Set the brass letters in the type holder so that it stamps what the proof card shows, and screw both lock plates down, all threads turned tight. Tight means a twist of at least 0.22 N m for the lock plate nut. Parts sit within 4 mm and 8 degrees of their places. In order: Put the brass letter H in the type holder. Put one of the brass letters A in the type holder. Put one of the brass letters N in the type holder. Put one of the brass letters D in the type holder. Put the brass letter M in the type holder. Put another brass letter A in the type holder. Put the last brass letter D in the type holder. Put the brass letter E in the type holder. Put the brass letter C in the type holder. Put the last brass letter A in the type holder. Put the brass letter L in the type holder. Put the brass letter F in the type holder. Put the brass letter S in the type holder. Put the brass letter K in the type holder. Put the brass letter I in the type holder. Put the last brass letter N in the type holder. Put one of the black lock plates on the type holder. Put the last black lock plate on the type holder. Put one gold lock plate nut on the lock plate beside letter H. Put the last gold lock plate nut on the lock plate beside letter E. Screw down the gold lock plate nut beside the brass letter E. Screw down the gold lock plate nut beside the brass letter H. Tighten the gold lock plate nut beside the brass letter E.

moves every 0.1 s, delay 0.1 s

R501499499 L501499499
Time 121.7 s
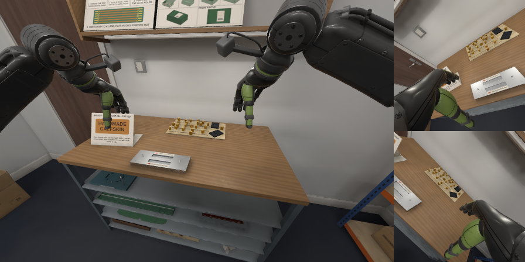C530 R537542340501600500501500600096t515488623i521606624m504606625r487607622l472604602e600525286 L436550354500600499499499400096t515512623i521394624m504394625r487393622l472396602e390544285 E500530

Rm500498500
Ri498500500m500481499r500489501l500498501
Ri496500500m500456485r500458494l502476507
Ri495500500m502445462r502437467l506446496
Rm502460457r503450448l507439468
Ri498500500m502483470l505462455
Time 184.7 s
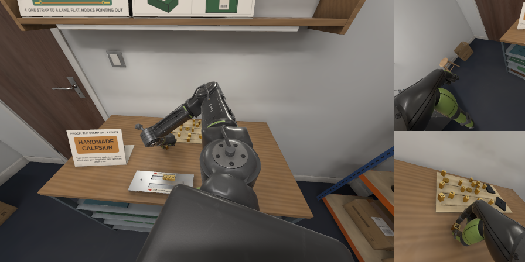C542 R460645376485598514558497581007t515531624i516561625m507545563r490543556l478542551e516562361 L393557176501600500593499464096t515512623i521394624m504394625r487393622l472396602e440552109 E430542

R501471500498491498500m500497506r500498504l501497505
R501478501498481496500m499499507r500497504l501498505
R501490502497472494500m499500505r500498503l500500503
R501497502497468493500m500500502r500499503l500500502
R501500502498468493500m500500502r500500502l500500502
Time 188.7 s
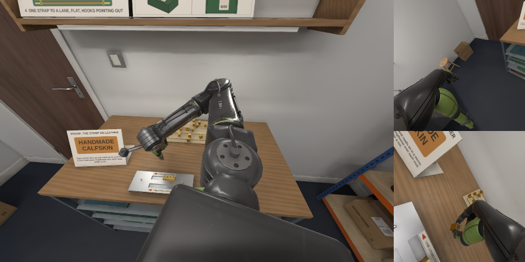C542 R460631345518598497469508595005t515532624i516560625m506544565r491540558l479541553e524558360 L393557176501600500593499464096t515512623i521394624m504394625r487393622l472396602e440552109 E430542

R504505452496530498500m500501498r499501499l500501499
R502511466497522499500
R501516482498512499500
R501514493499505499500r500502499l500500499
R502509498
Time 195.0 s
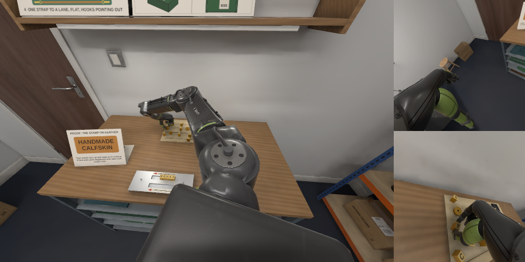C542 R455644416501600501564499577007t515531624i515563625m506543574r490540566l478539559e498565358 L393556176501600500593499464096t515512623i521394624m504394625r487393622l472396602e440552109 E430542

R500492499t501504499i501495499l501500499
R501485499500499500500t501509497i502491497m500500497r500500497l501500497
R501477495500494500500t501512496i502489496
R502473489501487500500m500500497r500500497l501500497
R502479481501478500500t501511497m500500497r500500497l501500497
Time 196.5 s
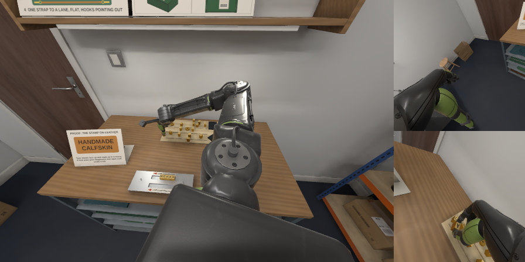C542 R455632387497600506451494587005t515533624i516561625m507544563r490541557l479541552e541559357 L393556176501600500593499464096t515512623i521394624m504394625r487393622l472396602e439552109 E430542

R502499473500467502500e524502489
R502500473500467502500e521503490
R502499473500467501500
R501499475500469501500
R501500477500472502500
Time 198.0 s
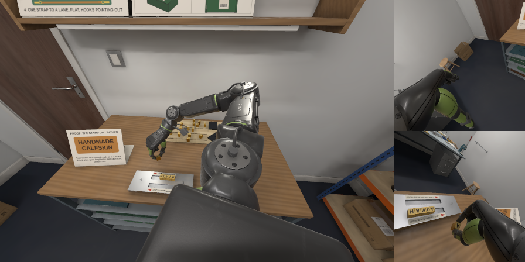C542 R456632344490599490427486434005t515533624i516561625m507545562r490542556l478542551e544559356 L393556176501600500593499464096t515512623i521394624m504394625r487393622l472396602e439552109 E430542

R501501473499467500500
R501502473499467500500
R500505474499469500500
R500510481499478500500
R500513489499487500500e479502502
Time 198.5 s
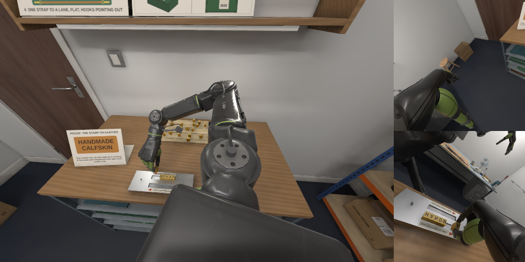C542 R457633330497599484479484404005t515533624i516561625m507545562r490542556l478542551e527560360 L393556176501600500593499464096t515512623i521394624m504394625r487393622l472396602e440552109 E430542

R501512495499494500500e487501501
R501507499e493499501
R501503500e497499500
R500500500501500500500e499500500
hold
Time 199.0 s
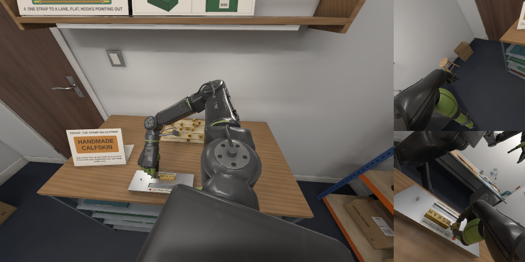C542 R457638327499598482491482402005t515533624i516561625m507545562r490542556l478542551e520560361 L393556176501600500593499464096t515512623i521394624m504394625r487393622l472396602e439552109 E430542

hold
R502499500
R503500499500501500500
R505501499500502500500
R506502499
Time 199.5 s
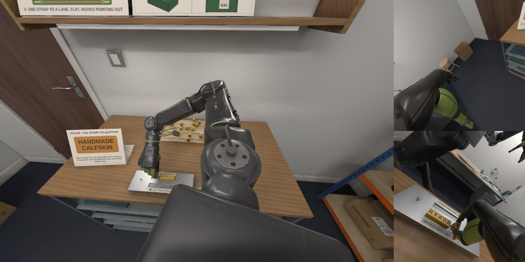C542 R457639327499599483491483402005t515533624i516561625m507545562r490542556l478542551e521560361 L393556176501600500593499464096t515512623i521394624m504394625r487393622l472396602e440552109 E430542

R505502499500501500500
R502502500t502511497i501490497r500501499
R501502501
hold
R500500501
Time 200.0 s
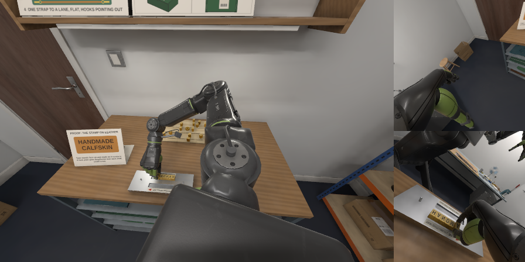C542 R459640327499599483489483402005t516533624i515561625m507545562r490543556l478542551e522561361 L393556176501600500593499464096t515512623i521394624m504394625r487393622l472396602e439552109 E430542

R501500502502500500500
R501500500504500500500
R501501498507500500500
R502502497509500500500
R502502496509500499500
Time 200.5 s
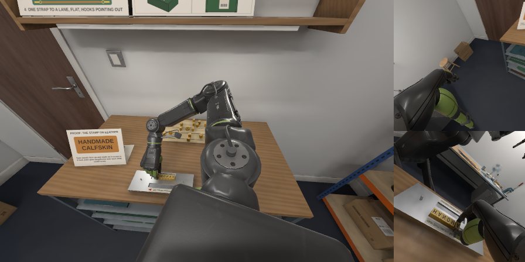C542 R459641327499599489489489401005t516533624i515561625m507545562r490543556l478542551e523560361 L393556176501600500593499464096t515512623i521394624m504394625r487393622l472396602e439552109 E430542

R502501496506500499500
R501500498503500500500
hold
hold
hold
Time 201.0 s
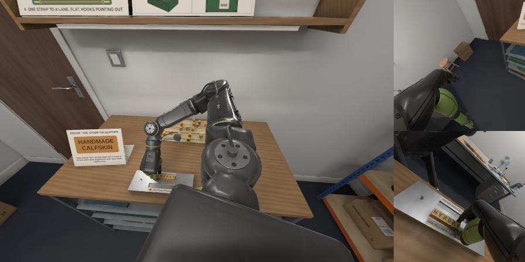C542 R459642326500600499489499401005t515533624i515561625m507545562r490543556l478542551e523560361 L393556176501600500593499464096t515512623i521394624m504394625r487393622l472396602e440552109 E430542

hold
R502499499
hold
R502499500
hold
hold
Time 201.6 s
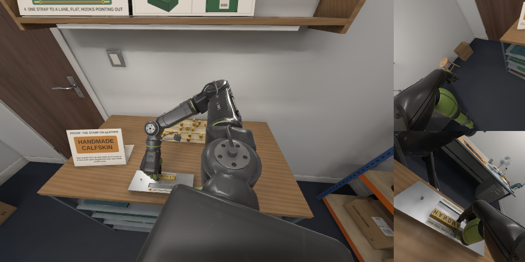C542 R459642326500600499489498401005t515533624i515561625m507545562r490543556l478542551e524560360 L393556176501600500593499464096t515512623i521394624m504394625r487393622l472396602e440552109 E430542

Rt502508498i501491498
R502500500t501503499i501497499
Rt500499500i500501500
R501498499t500497500i500503500
R501494499t500495500i499505500
R501489500t501493500i500506500m500500502r500498503l500499501
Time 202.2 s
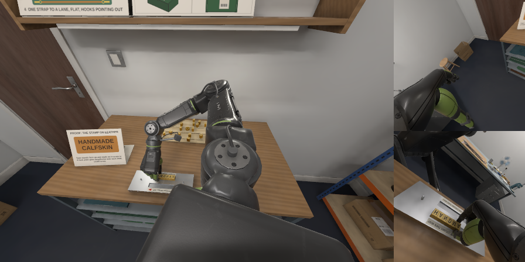C542 R460642326500600498489498401008t515531624i515563625m507545562r490543556l478542551e524560360 L393556176501600500593499464096t515512623i521394624m504394625r487393622l472396602e440552109 E430542

R501483500t500495500i500504500m500499507r500498506l501498506
R500478500m500499506r500499504l500499504
R500475500m499500506r500499506l500499503
R500477500m499500505l501498503
R500482499m500500505r500500504
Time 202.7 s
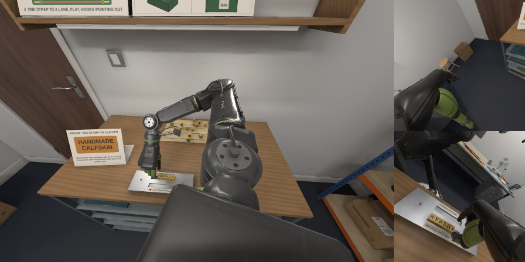C542 R459632326500600499489499401016t515525624i515569625m507544569r490540561l478540555e527558360 L393556176501600500593499464096t515512623i521394624m504394625r487393622l472396602e439552109 E430542

R501488500r500500502
R501493500r500500502l500500501
hold
Rl500501501
hold
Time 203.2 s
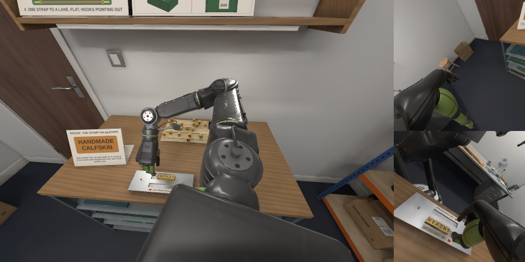C542 R459627326500600499489499401017t515525624i515569625m507544574r490540566l479539559e529558360 L393556176501600500593499464096t515512623i521394624m504394625r487393622l472396602e439552109 E430542

Rl500501501
hold
B496498496
B485494484
B470490468
B458486456
B452483451
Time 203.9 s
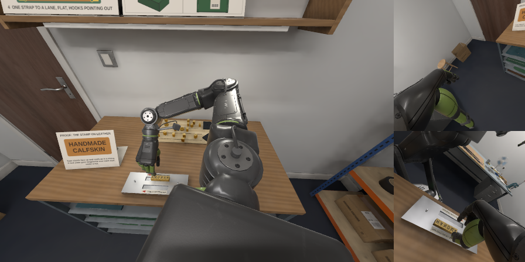C542 R461627326501600499489499401017t515525624i515569625m507544574r490540566l479539560e533558360 L394557176502600500593498464096t515512623i521394624m504394625r487393622l472396602e443552109 E430542

B452484451
B460487459
B475491473
hold
hold
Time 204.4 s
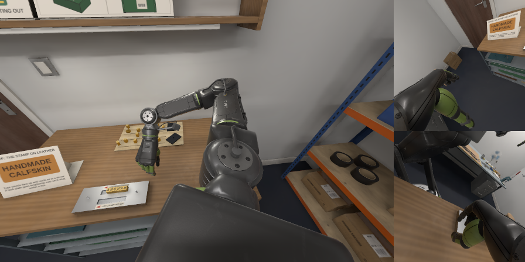C542 R458627326499600498489498401017t515525624i515569625m507544574r490540566l479539560e525558360 L392555176500600500593500464096t515512623i521394624m504394625r487393622l472396602e436552109 E430542

hold
hold
hold
hold
R502499500
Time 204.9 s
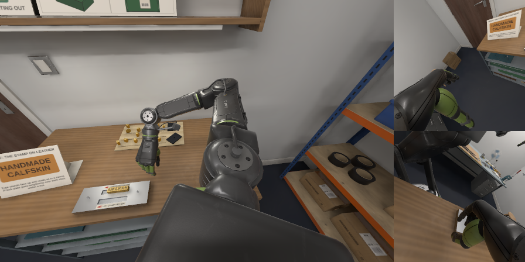C542 R460627326500600499489499401017t515525624i515569625m507544574r490540566l479539560e530558360 L393556176501600500593499464096t515512623i521394624m504394625r487393622l472396602e440552109 E430542

hold
hold
hold
R499500505500506500500t500501500i500499500
R498500511500513500500t500504499i500495499r500500499l500500499
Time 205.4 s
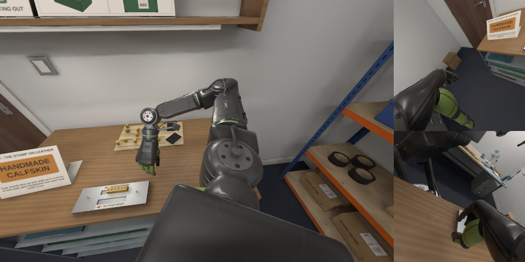C542 R460627326500600499489499401017t515525624i515569625m507544574r490540566l479539560e529558360 L393556176501600500593499464096t515512623i521394624m504394625r487393622l472396602e440552109 E430542

R496501519500522500500t500503500i500497500r499500500l500499500
R494502525500529500500i500497499r500500499l500499500
R493502528500533500500i500500501r500501500l500500501
R492502529500534500500t500502500i500497500l500501500
R492502529500534501500t500499500i500501500
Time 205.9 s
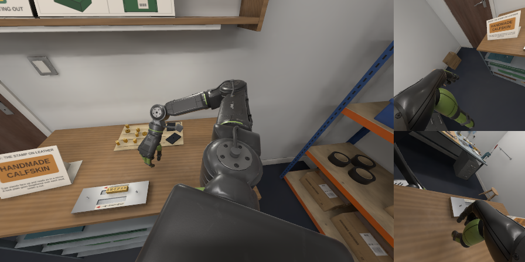C542 R457628337500600499447499415012t515528624i515565625m507544574r490540566l479539560e537559358 L393556176501600500593499464096t515512623i521394624m504394625r487393622l472396602e439552109 E430542

R492502529501534501500t500500501i499500500
R493502528501534500500
R492502528500534500500r500499500
R492502529500534500500
R492502528500534500500
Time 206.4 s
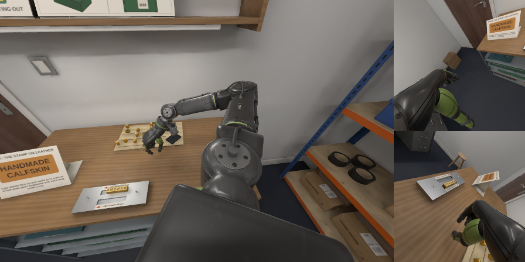C542 R452630353499600499407499465012t515528625i515566626m507544574r490541566l478539559e544559356 L393556176501600500593499464096t515512623i521394624m504394625r487393622l472396602e439552109 E430542

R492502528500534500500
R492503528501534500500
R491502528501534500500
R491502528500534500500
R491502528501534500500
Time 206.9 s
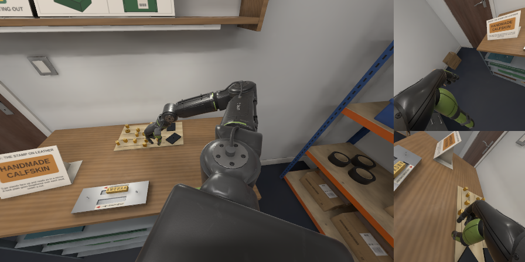C542 R448632369499600499404499528012t515528625i515566626m507544574r490540566l478539559e543559356 L393556176501600500593499464096t515512623i521394624m504394625r487393622l472396602e439552109 E430542

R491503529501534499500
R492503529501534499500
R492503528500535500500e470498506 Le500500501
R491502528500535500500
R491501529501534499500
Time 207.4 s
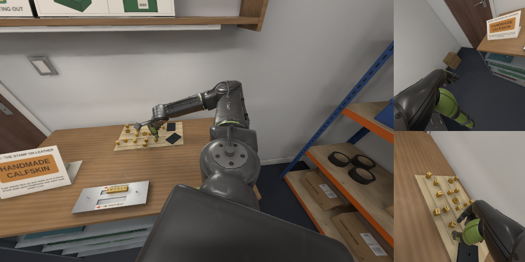C542 R444634385499600499441500581012t515528625i515566626m507544574r490540566l478539559e531559359 L393556176501600500593499464096t515512623i521394624m504394625r487393622l472396602e439553109 E430542

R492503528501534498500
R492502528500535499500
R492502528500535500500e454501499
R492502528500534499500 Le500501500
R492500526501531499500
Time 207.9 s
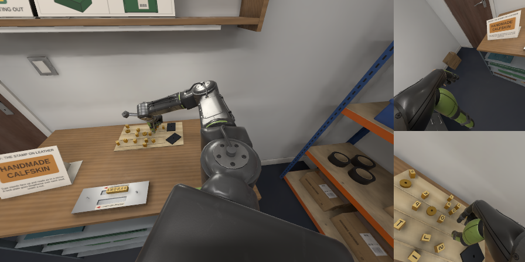C542 R439635401499600500502500600012t515528625i515566626m507544574r490540566l478539559e510560360 L393556176501600500593499464096t515512623i521394624m504394625r487393622l472396602e439553109 E430542

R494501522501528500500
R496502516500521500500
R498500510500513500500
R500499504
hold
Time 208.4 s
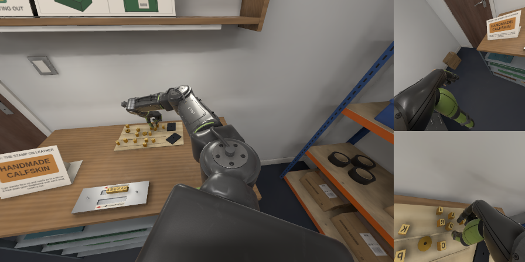C542 R437637412500600500546500589012t515528625i515566626m507544574r490540566l478539559e490563356 L393556176501600500593499464096t515512623i521394624m504394625r487393622l472396602e440553109 E430542

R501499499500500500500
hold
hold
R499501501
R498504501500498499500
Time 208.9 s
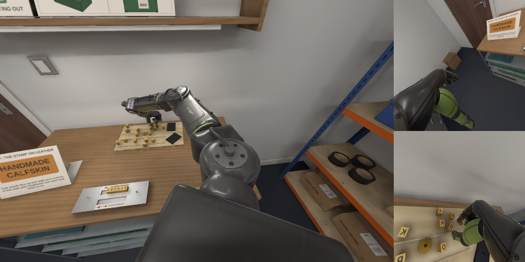C542 R436637413500600500547500588012t515528625i515566626m507544574r490540566l478539559e489563356 L393556176501600500593499464096t515512623i521394624m504394625r487393622l472396602e440553109 E430542

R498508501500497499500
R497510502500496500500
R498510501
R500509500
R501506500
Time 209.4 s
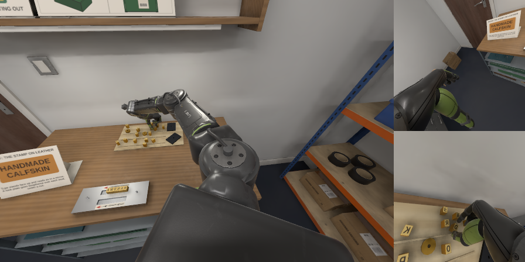C542 R435641414501600500543500590012t515528625i515566626m507544574r490540566l478539559e487566354 L393556176501600500593499464096t515512623i521394624m504394625r487393622l472396602e440553109 E430542

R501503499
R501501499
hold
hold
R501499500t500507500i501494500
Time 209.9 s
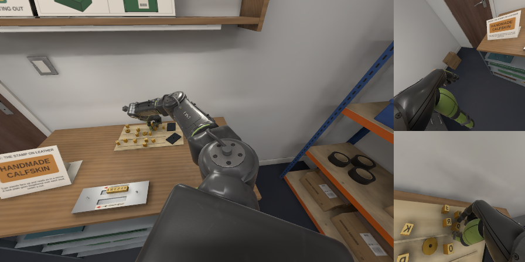C542 R435644414501600500543500590012t515528625i515565626m507544574r490540566l478539559e486568354 L393556176501600500593499464096t515512623i521394624m504394625r487393622l472396602e440553109 E430542

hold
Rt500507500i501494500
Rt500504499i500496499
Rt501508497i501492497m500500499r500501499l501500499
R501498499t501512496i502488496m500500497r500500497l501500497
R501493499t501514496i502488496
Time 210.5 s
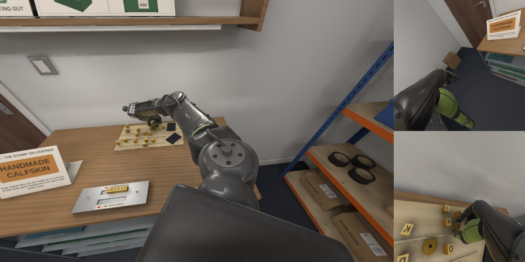C542 R435644414501600500543500590005t515532625i515561626m507544574r490540565l479540559e486568354 L393556176501600500593499464096t515512623i521394624m504394625r487393622l472396602e440553109 E430542

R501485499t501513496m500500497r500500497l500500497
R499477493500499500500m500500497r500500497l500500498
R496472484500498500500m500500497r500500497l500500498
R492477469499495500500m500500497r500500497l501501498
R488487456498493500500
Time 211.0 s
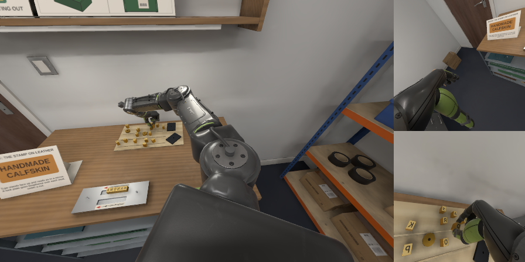C542 R433634409501600500540500591005t515533625i516561626m507544569r490540560l479540555e490563356 L393556176501600500593499464096t515512623i521394624m504394625r487393622l472396602e440553109 E430542

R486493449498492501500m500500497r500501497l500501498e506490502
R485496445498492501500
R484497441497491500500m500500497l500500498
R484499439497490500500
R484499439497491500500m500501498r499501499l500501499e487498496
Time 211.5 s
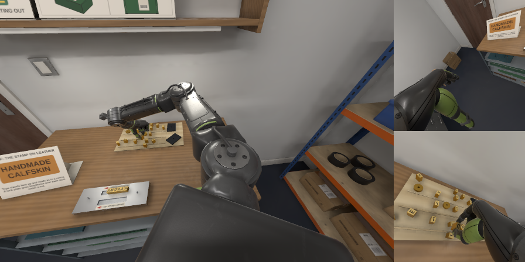C542 R424632379500600497525503597005t515533625i516561626m507544565r491541557l479541552e492560357 L393558176501600500593499464096t515512623i521394624m504394625r487393622l472396602e440553109 E430542

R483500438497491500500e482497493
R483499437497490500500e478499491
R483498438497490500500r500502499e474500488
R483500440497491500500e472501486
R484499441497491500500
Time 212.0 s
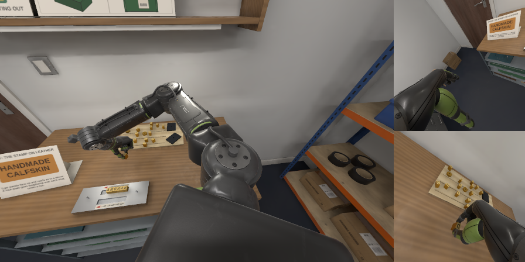C542 R415631346500600492507508599005t515533625i516561626m507545563r490542556l478542551e482559353 L393556176501600500593499464096t515512623i521394624m504394625r487393622l472396602e439553110 E430542

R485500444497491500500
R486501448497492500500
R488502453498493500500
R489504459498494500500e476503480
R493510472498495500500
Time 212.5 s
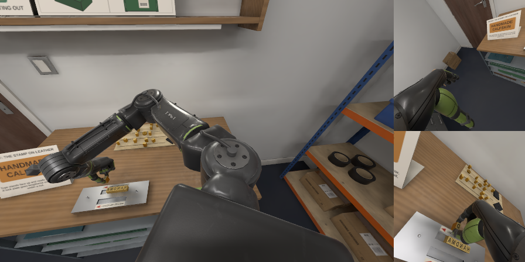C542 R406632317502599488492512599005t515533625i516561626m507545563r490543556l478542551e467561344 L393556176501600500593499464096t515512623i521394624m504394625r487393622l472396602e439553110 E430542

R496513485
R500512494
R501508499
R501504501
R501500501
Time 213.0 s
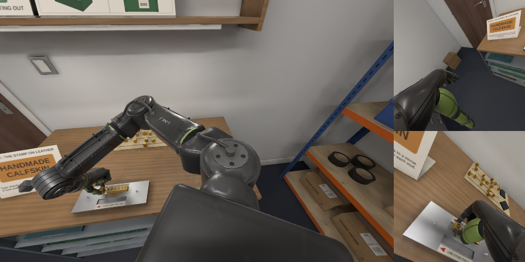C542 R404638310502599487489513599005t515533625i516561626m507545563r490543556l478542551e462564339 L393556176501600500593499464096t515512623i521394624m504394625r487393622l472396602e440553110 E430542

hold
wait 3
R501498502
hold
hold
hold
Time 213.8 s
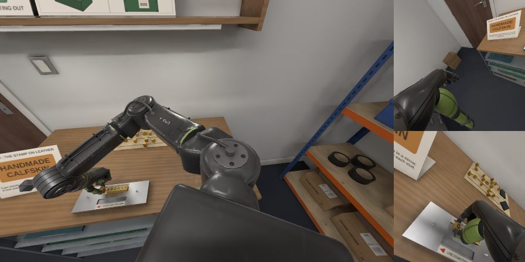C542 R404638311502599487489513599005t515533625i516561626m507545563r490543556l478542551e462564339 L393556176501600500593499464096t515512623i521394624m504394625r487393622l472396602e440553110 E430542

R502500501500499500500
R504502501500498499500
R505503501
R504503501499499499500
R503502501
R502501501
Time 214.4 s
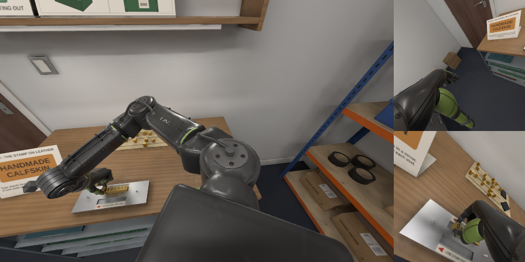C542 R406639311504599486487514598005t515533625i516561626m507545563r490543556l478542551e463564339 L393556176501600500593499464096t515512623i521394624m504394625r487393622l472396602e440553110 E430542

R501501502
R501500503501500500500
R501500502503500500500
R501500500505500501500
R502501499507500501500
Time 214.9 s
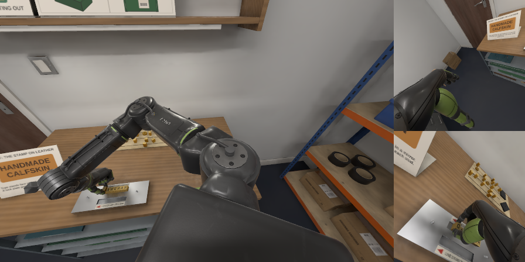C542 R405640312504599489487511598005t515533625i516561626m507545563r490543556l478542551e462565339 L393556176501600500593499464096t515512623i521394624m504394625r487393622l472396602e440553110 E430542

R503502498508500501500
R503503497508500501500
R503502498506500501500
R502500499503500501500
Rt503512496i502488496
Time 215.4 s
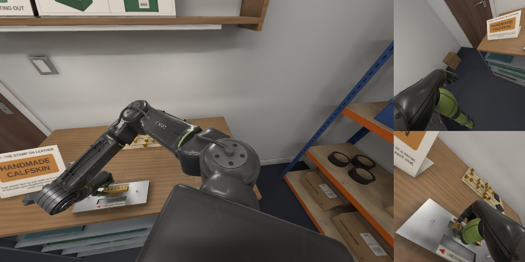C542 R406641311503600502487499599005t515533625i515561626m507545563r490543556l478542551e459566335 L393556176501600500593499464096t515512623i521394624m504394625r487393622l472396602e440553110 E430542

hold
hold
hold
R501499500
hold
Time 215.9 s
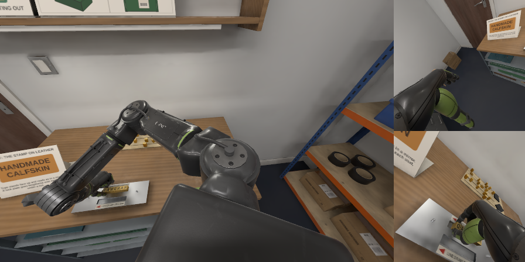C542 R406641311502600502487498599005t516533624i516561626m507545563r490543556l478542551e458566335 L393556176501600500593499464096t515512623i521394624m504394625r487393622l472396602e440553110 E430542

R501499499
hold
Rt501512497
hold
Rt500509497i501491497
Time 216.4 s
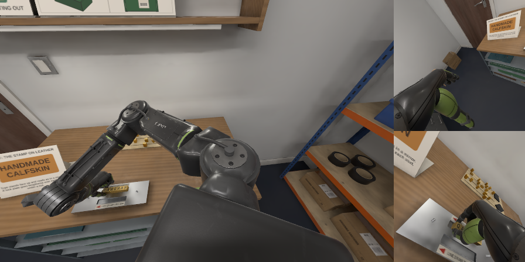C542 R406641311502600502487498599005t516533625i516561626m507545563r490543556l478542551e458566335 L393556176501600500593499464096t515512623i521394624m504394625r487393622l472396602e440553110 E430542

R501500500t500503499i500497499
Rt501499500i500501500
Rt501496500i500503500
R502498501t501495500i500504500
R502492501t500490500i500509500m500498503r500498504l501498502
